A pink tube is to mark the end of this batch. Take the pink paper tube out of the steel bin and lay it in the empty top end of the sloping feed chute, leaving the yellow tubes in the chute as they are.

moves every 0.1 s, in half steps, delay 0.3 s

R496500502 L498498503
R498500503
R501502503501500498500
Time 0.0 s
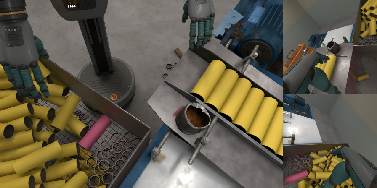C562 R443607322500600500517500401096t515488623i521606624m504606625r487607622l472604602e385590371 L543623374500600500483500599096t515512623i521394624m504394625r487393622l472396602e551604456

R503504502503498495500
R508508503506496492500
R511512505507496490500 L497500501
R514514504507496486500
R518516505509496482500
R522518507512494482500
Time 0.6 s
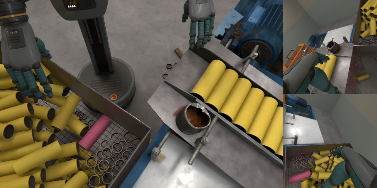C562 R445608322504600504519503402096t515488623i521606624m504606625r487607622l472604602e385591371 L543622374500600500483500599096t515512623i521394624m504394625r487393622l472396602e551604456

R524518507514494478500e503532488
R526520508517494475500e506540484
R528520509519496472500e502542487
R528518509521496468500e501542488
R526516508522496464500e498546489
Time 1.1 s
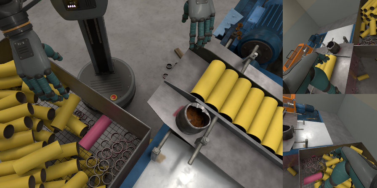C562 R452613324521597516525510404096t515488623i521606624m504606625r487607622l472604602e384597369 L543622374500600500483500599096t515512623i521394624m504394625r487393622l472396602e551604456

R524514507526498462500e496550492
R523510506527500460500e497552493
R522506503527502456500e497554493
R522500500531504451500e495560497
R521488495536508442500
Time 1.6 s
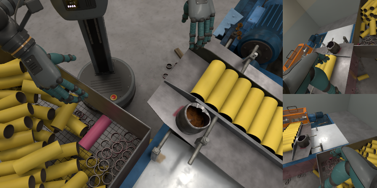C562 R461617327549579536533522408096t515488623i521606624m504606625r487607622l472604602e383609366 L543623374500600500483500599096t515512623i521394624m504394625r487393622l472396602e551604456

R523472487538514436500
R526456483534516436500e499550504
R528446487531516439500e499536504
R524438490531518444500e501524503
R523432491528516447500e506516502
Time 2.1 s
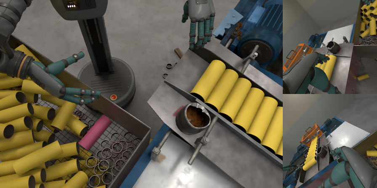C562 R470611325582529549540531414096t515488623i521606624m504606625r487607622l472604602e382625365 L543623374500600500483500599096t515512623i521394624m504394625r487393622l472396602e551604456

R521430495527514449500e507508500
R518432498529512450500e508504498 L498500503
R513434499531510451500e511502498
R507436500532508449500e511500498
R500442500535506449500e511500498
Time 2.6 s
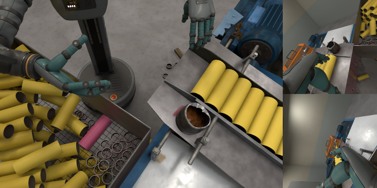C562 R477591321588470536545533417096t515488623i521606624m504606625r487607622l472604602e382631366 L543623374500600500483500599096t515512623i521394624m504394625r487393622l472396602e551604456

R492448497537504448500e511500498
R486456493537504448500
R480468491540504447500
R475478490543502447500
R470490487543502447500e513504499
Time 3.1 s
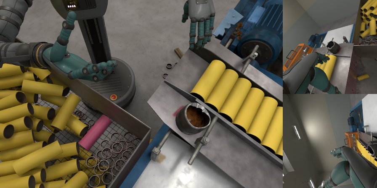C562 R477574319564424513557535426096t515488623i521606624m504606625r487607622l472604602e384631366 L543623374500600500483500599096t515512623i521394624m504394625r487393622l472396602e551604456

R465502484543502447500e514498497
R461512479546504446500e514496497
R459524475551504442500e518500498
R458538469556502439500e521498497
R459556460566502434500e524492497
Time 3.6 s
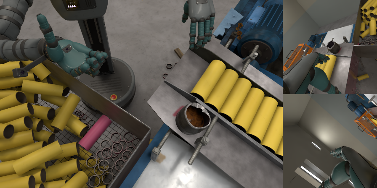C562 R468570313519405475573531439096t515488623i521606624m504606625r487607622l472604602e386631365 L543623374500600500483500599096t515512623i521394624m504394625r487393622l472396602e551604456

R470566456576500433500e529484496
R488570461576496438500e537484496
R503566471572494443500e538484497
R518564483571492449500e537482498
R529560496569490455500e536484500
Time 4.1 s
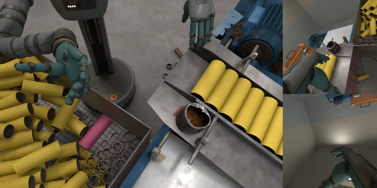C562 R458586300470442424587517453096t515488623i521606624m504606625r487607622l472604602e391629364 L543623374500600500483500599096t515512623i521394624m504394625r487393622l472396602e551604456

R536560507567488458500e533486501
R539560517564490461500e525486502
R538560523564492466500e525484502
R532562528562492472500e519484501
R523562530560496475500e512486501
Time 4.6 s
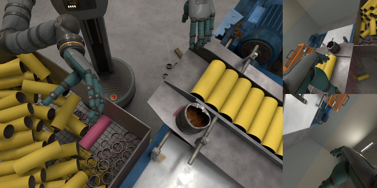C562 R465607297467517407594502467096t515488623i521606624m504606625r487607622l472604602e400624364 L543623374500600500483500599096t515512623i521394624m504394625r487393622l472396602e551604457

R514562529557498480500e510488499
R505562528556502485500e506492499
R496560524554504488500e501492498
R487554520551506489500e497490501 Le499498497
R478550514547510491500e493492500 Le498498499
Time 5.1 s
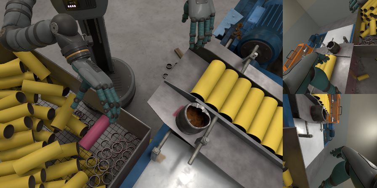C562 R473626305480571432595498470096t515488623i521606624m504606625r487607622l472604602e404620364 L543622374500600500483500599096t515512623i521394624m504394625r487393622l472396602e551604457

R471548512544512491500e490496501
R467540509540514491500e488496499
R467536507537516491500e488490499
R468530505534516492500e490492501
R467524502530516491500e494496498
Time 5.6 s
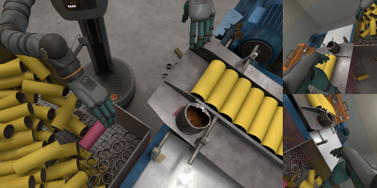C562 R469642311484595473593505462096t515488623i521606624m504606625r487607622l472604602e402618364 L543622374500600500483500599096t515512623i521394624m504394625r487393622l472396602e551604456

R469520503527514492500e493498500
R470514502526514491500e493494500
R473510501523514491500e496492499
R476508500517512492500e497496498
R478506500514510493500e498500499
